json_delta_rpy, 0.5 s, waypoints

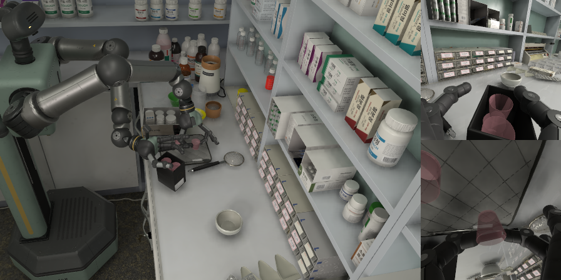R 658 -229 45, 20 -41 -89, 98 17 14, 25, tips 0 -22 128, 23 78 145, 0 21 131, -23 78 145. L 554 -367 123, 78 -62 3, -62 -79 -2, 60, tips 0 42 144, 23 -96 134, 0 -35 146, -23 -95 135. Camera 434 -1273 992, 20 74 -65, 98 -20 7

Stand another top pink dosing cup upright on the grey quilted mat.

{"right": {"position": {"x": -1.2, "y": 0.3, "z": -19.7}, "rotation": {"roll": 0.3, "pitch": -0.1, "yaw": 0.6}, "grip": 0.08, "thumb": {"thumb_x": 0.0, "thumb_y": 6.7, "thumb_z": -2.8}, "index": {"index_x": 0.0, "index_y": 0.5, "index_z": -0.6}, "middle": {"middle_x": 0.0, "middle_y": -11.6, "middle_z": -5.5}, "ring": {"ring_x": 0.0, "ring_y": 0.5, "ring_z": -0.7}}, "left": {"position": {"x": 0.2, "y": 0.1, "z": -0.2}, "rotation": {"roll": 0.0, "pitch": -0.1, "yaw": 0.0}, "grip": 0.49, "thumb": {"thumb_x": 0.0, "thumb_y": 0.4, "thumb_z": 0.8}, "index": {"index_x": 0.0, "index_y": -7.2, "index_z": -6.0}, "middle": {"middle_x": 0.0, "middle_y": -1.2, "middle_z": -0.1}, "ring": {"ring_x": 0.0, "ring_y": -6.9, "ring_z": -5.2}}}
